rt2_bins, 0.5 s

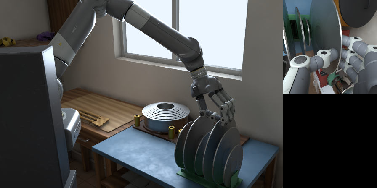R 94 -623 261, -31 -35 -88, -58 -66 47, 0, tips 0 6 165, 30 27 177, 0 26 177, -30 26 177. Base. Camera -867 -350 721, 94 1 -34, -1 -100 -4

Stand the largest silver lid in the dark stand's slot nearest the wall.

0 129 129 137 128 128 128 255 128 130 128 128 128 128 128 128 128 128 128 128 128 128 128
